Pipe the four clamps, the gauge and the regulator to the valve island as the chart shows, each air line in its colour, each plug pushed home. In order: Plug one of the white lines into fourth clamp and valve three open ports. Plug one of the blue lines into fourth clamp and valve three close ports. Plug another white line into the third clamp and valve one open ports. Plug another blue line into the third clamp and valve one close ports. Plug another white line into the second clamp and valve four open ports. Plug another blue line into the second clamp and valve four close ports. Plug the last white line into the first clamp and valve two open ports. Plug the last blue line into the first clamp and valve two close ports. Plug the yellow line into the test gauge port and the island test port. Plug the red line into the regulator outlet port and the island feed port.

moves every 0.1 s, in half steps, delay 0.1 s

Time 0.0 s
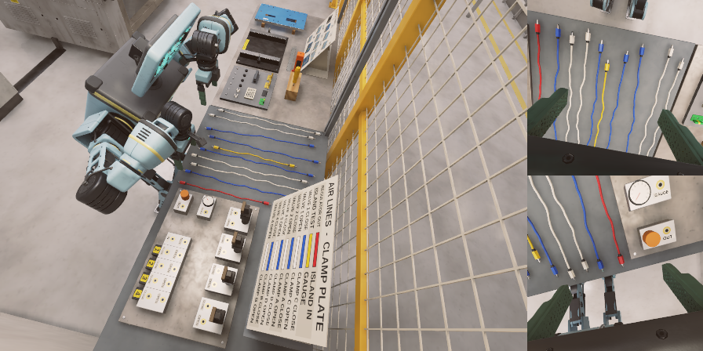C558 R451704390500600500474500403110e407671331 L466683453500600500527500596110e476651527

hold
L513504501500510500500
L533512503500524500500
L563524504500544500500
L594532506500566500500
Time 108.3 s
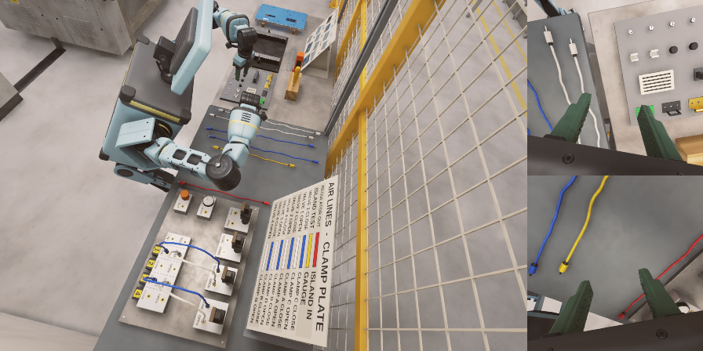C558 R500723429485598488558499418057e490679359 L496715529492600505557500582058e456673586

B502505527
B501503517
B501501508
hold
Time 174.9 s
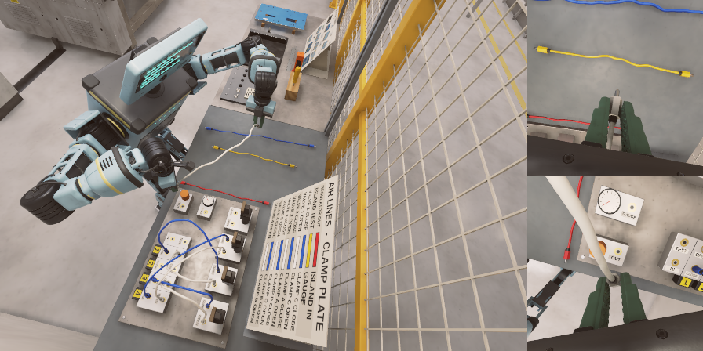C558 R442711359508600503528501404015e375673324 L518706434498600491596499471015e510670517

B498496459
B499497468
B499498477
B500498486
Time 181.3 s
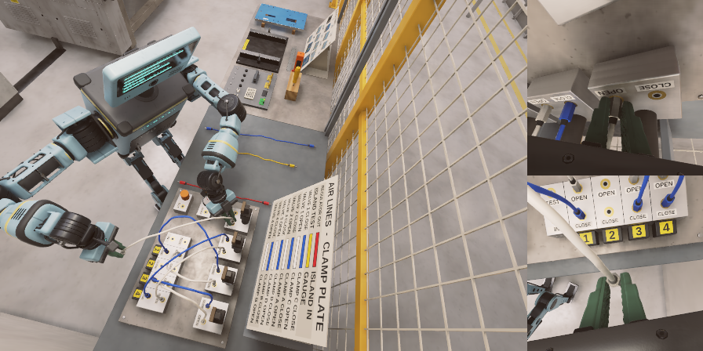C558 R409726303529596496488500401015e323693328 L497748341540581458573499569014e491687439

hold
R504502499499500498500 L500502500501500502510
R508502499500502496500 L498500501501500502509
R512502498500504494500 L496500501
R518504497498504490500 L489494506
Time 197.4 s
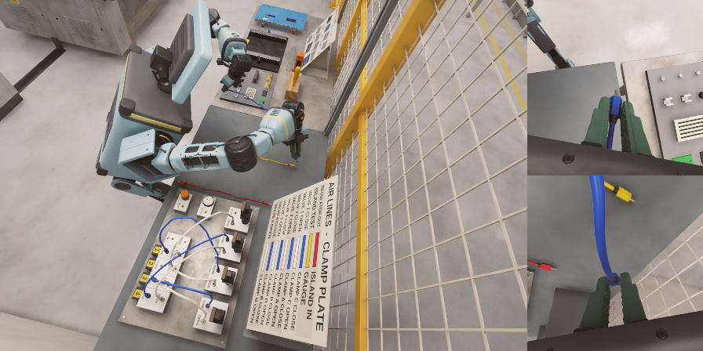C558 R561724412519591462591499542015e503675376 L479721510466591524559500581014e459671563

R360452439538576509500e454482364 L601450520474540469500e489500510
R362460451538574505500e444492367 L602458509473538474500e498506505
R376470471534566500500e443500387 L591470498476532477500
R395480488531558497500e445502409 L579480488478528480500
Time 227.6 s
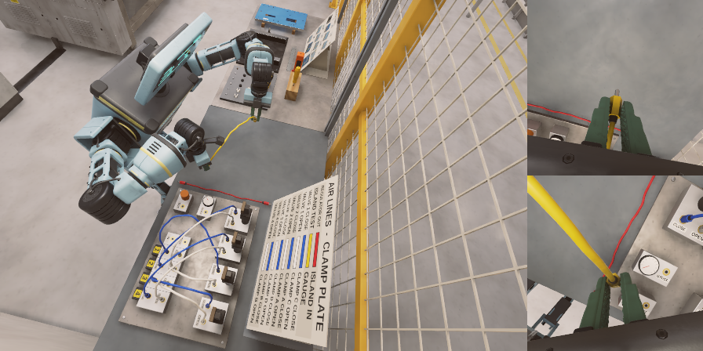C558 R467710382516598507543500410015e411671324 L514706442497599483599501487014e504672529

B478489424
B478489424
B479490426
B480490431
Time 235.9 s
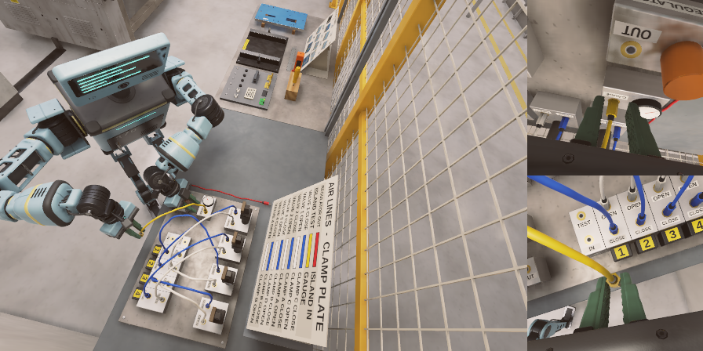C558 R421727321538591486466500406015e324685326 L458743355556582486524500597027e469677425

R550506532493528486500 L519442546503528514505e558450570
R547506529493524488500 L549438569508546523500e588448610
R541504523494520489500 L560438587514560527505e603466641
R534506517495516491500 L565442593519568527500e599496647
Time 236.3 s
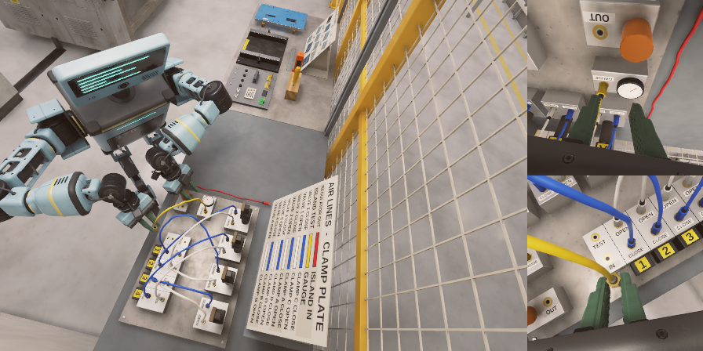C558 R430728327542587475449500414015e333682326 L458733362548586480538500592036e480668438

R531508514495514493500 L563448590521570527500e585530631
R529508510496512495500 L560454582524572525504e569554605
R530508506496510495500 L559462574529576521500e545550569
R529508502499506496500 L555470561532580516500e523530538
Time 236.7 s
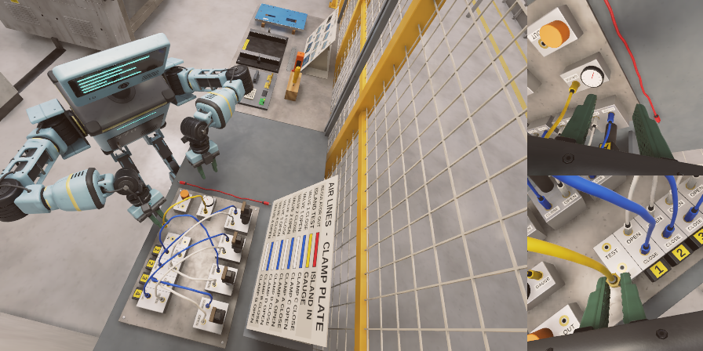C558 R438730331544583466438500421015e341682327 L474719383516596477582500557045e499672466

R525508497499504498500 L546478549534584511500e507510512
R523510494 L541482542536588504505
R522512490 L538484535536590499500
R520514486 L537488531534592494500e483472478
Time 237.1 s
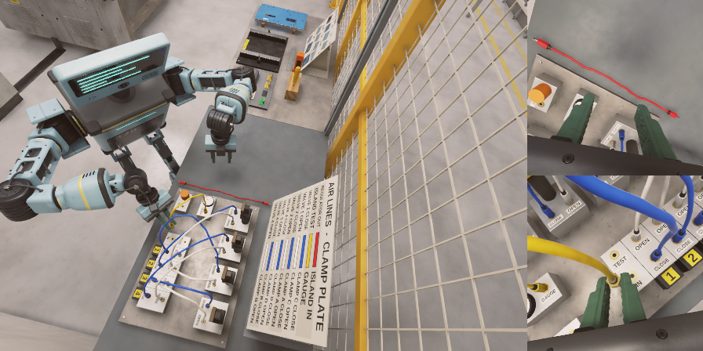C558 R444732330544582463436500423015e347682328 L484713394500600497600500499050e501675470

R522516483 L535490530532592488500e479454489
R522518483 L532486529528590483504e482458496
R520518484 L531488527525590480500e491478505
R521522482 L531490525521590475500e500488517
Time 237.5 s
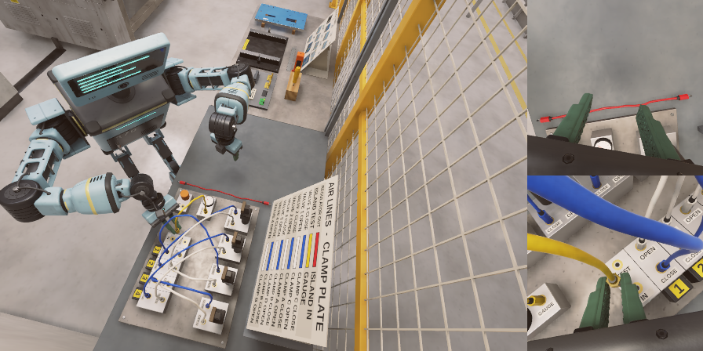C558 R449735327544582463436500423015e351685328 L492711400513598516578500437054e498669467

R520522480 L531492525516590473500e506494534
R518518480 L525490523511584472503e508494546
R514516486 L519494516507566478500
R511510490 L512494510503546484500
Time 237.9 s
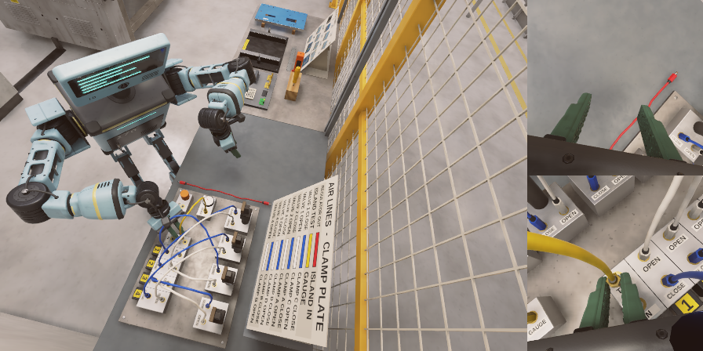C558 R453740323544582463436500424015e354688328 L498709406542590510523500403057e499667474

R506506493 L507498506502524493500
L503500501
hold
hold
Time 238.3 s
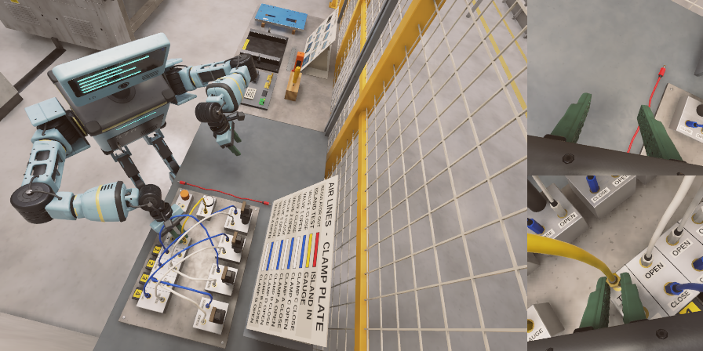C558 R454741321544582463436500423015e355689329 L500708407549587501502500400057e500668479

R498500501
R497504503
R497508503
R497512503
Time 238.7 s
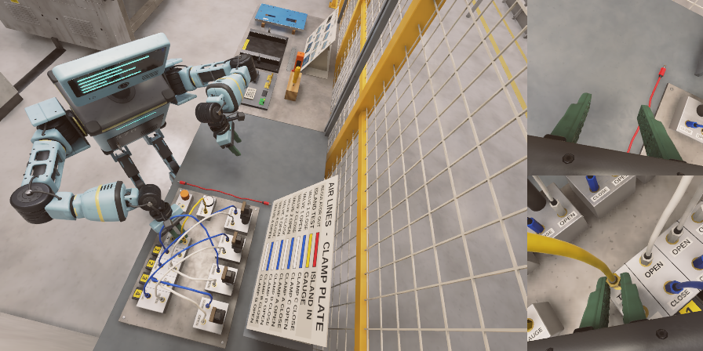C558 R454742322544582463436500423015e355689328 L500708407549587501502500400057e500668479

R498512501
R500512500
R500512500
R501512502
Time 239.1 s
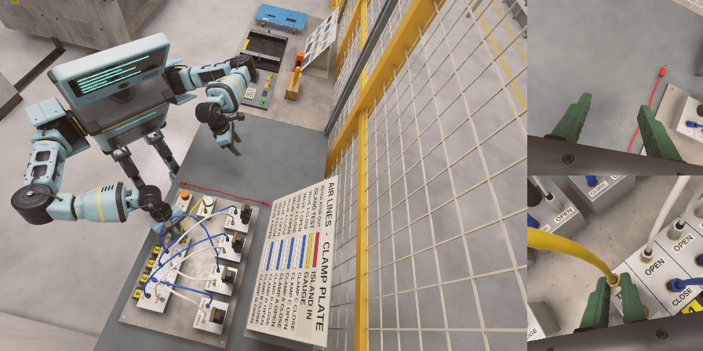C558 R454744322544582463436500424015e355690328 L500708407549587501502500400057e500668479

R500514500
R500520500
R500524500
R500530500
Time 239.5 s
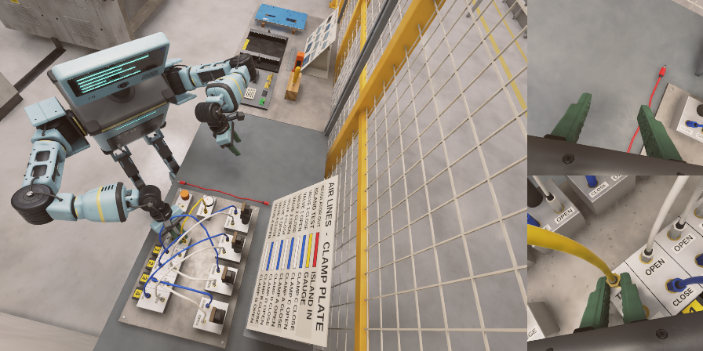C558 R454744322545581462436500424015e354690328 L500708407549587501502500400057e500668479

R500534500
R501502497501500502500
R500502500
R500502500503500503500
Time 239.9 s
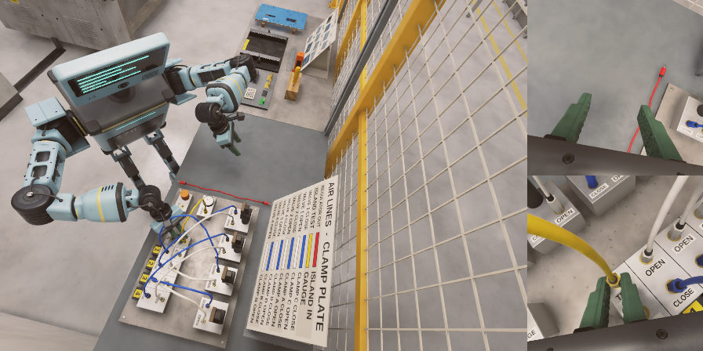C558 R454744321545581462436500424015e354691328 L500708407549587501502500400057e500668479

hold
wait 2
R499500503
R499498503501500502500
R499494503
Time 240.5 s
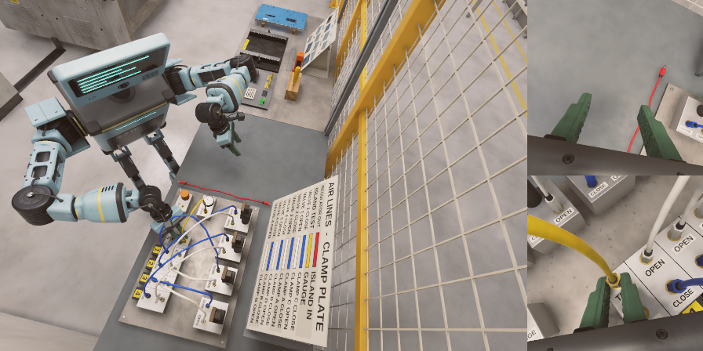C558 R454744321545581462435500424015e354691328 L500708407549587501502500400057e500668479

R501494502499498498500
R504496499496498495500
R504502499496500495500
R502506499
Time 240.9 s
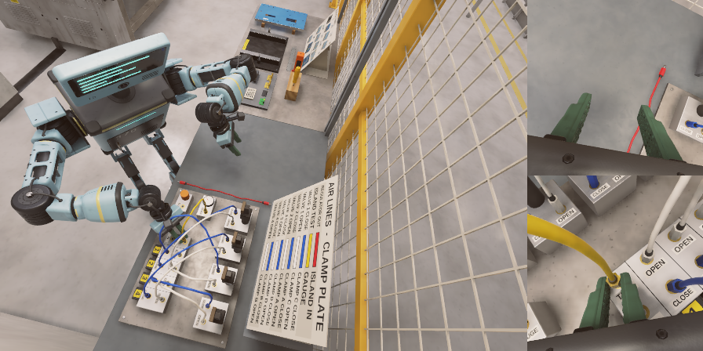C558 R454744322545581463436500423015e354691328 L500708407549587501502500400057e500668479

R500508500
R500508500
R500508500
R499508503
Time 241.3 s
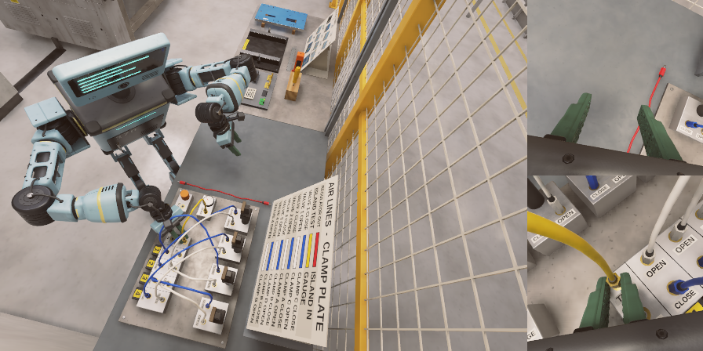C558 R454745321546580461436500423015e354692328 L500708407549587501502500400057e500668479

R499508503
hold
R501500502
hold
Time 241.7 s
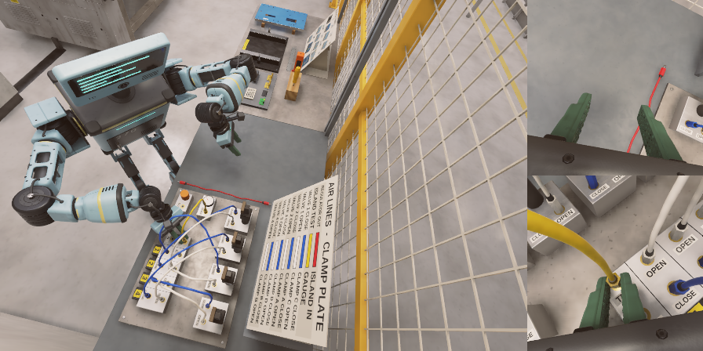C558 R454745321547579461436500423015e354692328 L500708407549587501502500400057e500668479

hold
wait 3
R499502503
R499506503
R501512502
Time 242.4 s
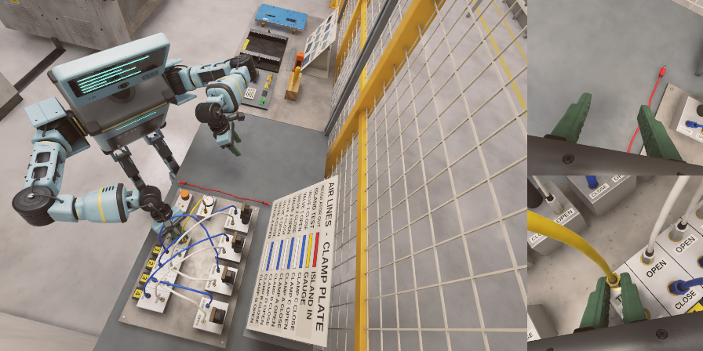C558 R454745321546580461436500423015e354692328 L500708407549587501502500400057e500668479

R501516502
R501518502
R501520502
R501524502
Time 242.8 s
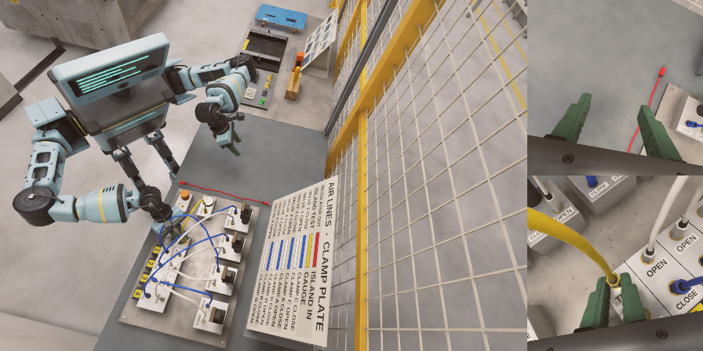C558 R454746321547579460436500423015e354693328 L500708407549587501502500400057e500668479

R501526502503500501500
R501530502
R501528502
R501532502
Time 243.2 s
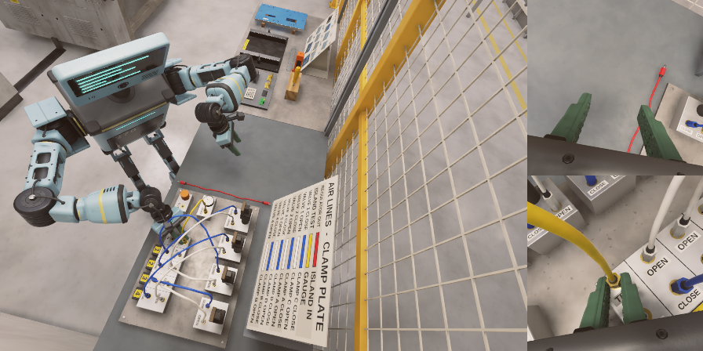C558 R454748321547578460435500424015e354694328 L500708407549587501502500400057e500668479

R502502499500500500500
R502502499503500503500
hold
hold
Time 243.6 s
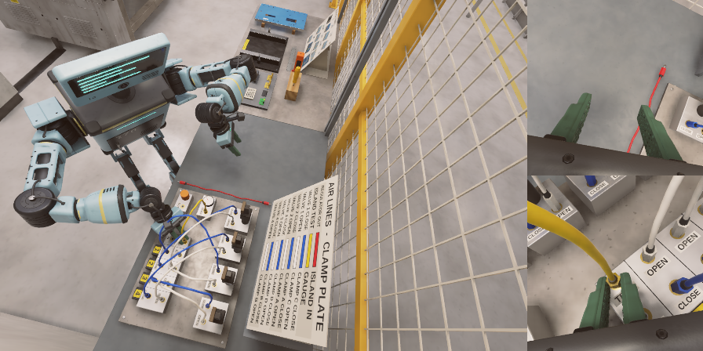C558 R454748321547579460435500424015e354694327 L500708407549587501502500400057e500668479

hold
hold
R500500500
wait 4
R502500499500500500510
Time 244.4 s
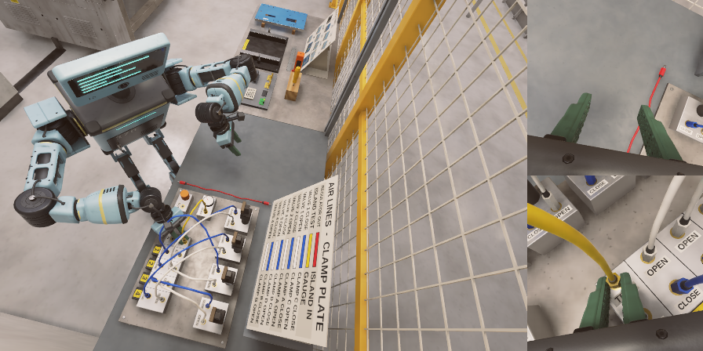C558 R454748321547579460435500424015e354694327 L500708407549587501502500400057e500668479

hold
R499500503
R494500507501500502500
R485490512
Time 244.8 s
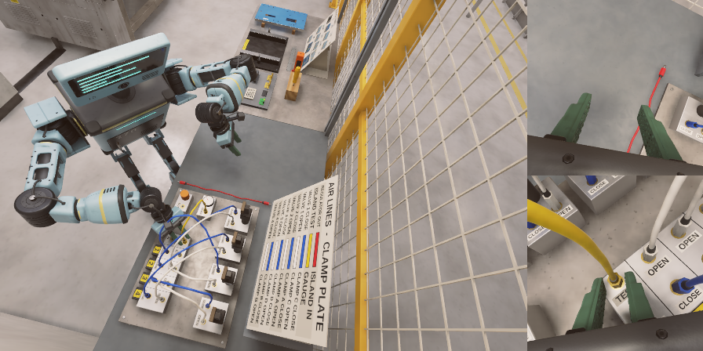C558 R454748322547579460435500424025e354694328 L500708407549587501502500400057e500668479

R472476523
R458466535500500500503
R445460542
R435458550505496507506e456466495 Le500500500
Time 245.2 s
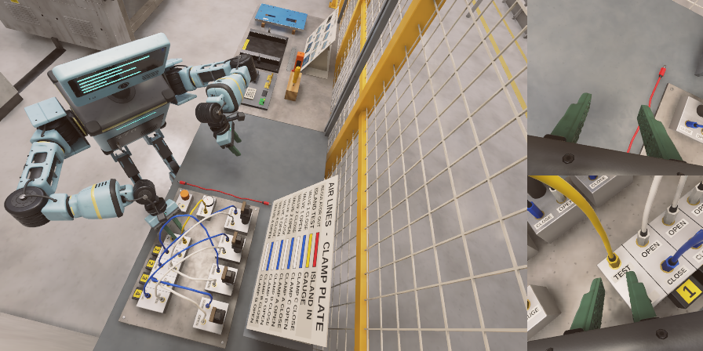C558 R447742328546579461435500424028e350692327 L500708407549587501502500400057e500668479

R422458559513490519500e452458498
R402456570525482533510e454478498
R384454584535474553500e465486498
R379454588539468565509e487472505
